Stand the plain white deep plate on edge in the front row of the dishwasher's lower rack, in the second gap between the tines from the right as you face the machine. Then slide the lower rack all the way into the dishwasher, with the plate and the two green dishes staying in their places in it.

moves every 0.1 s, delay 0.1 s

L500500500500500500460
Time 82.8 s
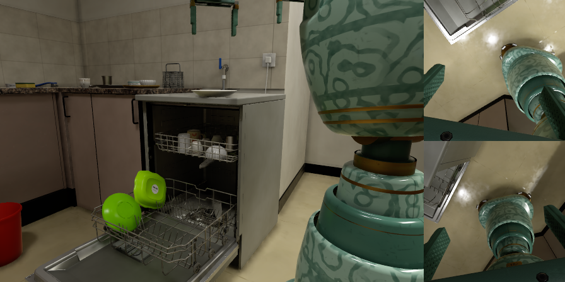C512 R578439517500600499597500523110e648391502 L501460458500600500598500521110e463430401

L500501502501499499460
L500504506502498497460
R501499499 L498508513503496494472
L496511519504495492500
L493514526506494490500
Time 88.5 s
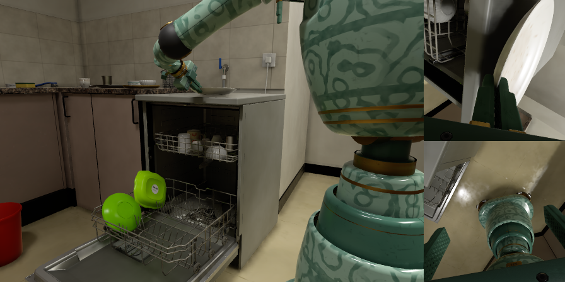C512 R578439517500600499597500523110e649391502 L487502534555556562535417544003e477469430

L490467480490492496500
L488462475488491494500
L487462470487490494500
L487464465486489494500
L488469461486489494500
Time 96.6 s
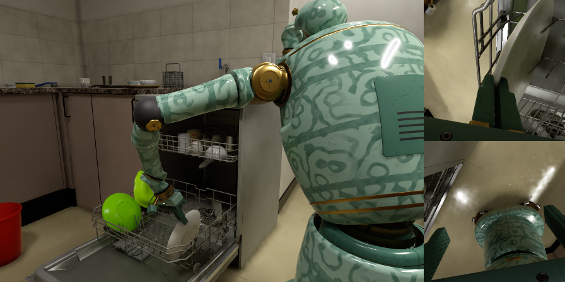C512 R578504517500600500597500523110e649455529 L474622471545589513431525568003e461516421

hold
hold
L500501499
L500503500501500501500
L500504500
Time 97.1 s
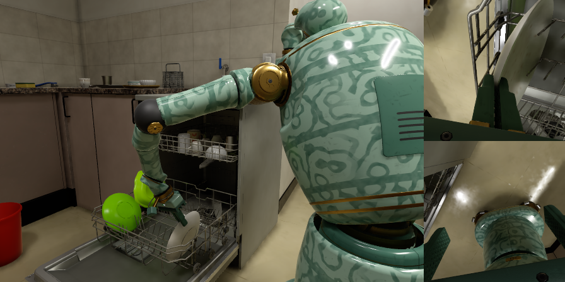C512 R578504517500600500597500523110e649455529 L473624471544589513431524568003e461517421

L501499500500500500500
hold
hold
L500499500
hold
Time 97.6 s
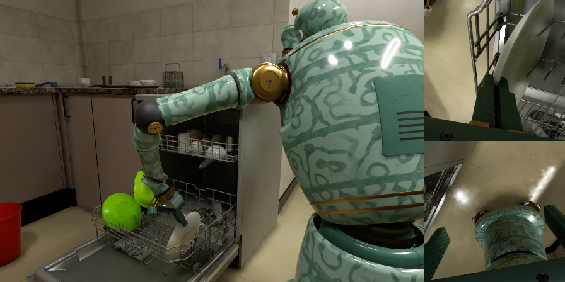C512 R578504517500600500597500523110e649455529 L473624471543589514430524568003e461517421

hold
L501499500501500500537
hold
hold
hold
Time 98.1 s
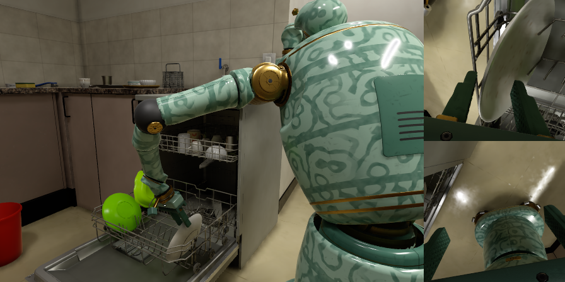C512 R578504517500600500597500523110e649455529 L474624471544589514430523568040e461517421

L498496499
L495490498
L491483497500500501500
L487477495499499502500
L480477491497498504500
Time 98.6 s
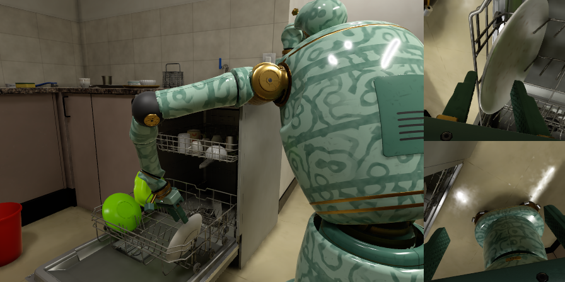C512 R578504517500600499597500523110e649455529 L471618470542589514430522568040e460512421

L468484485496496508500
L461497481495495511500
L459511480494495511500
L461521481495496510500
L464528483496496509500
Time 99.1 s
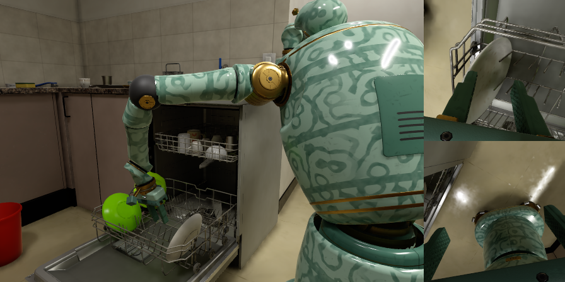C512 R578504517500600499597500523110e649455529 L452616461526596509422516560040e458502423

L469531488496496509500
L475532493497497508500
L482530498498498506500
L491525503498499504500
L498519506498499503500
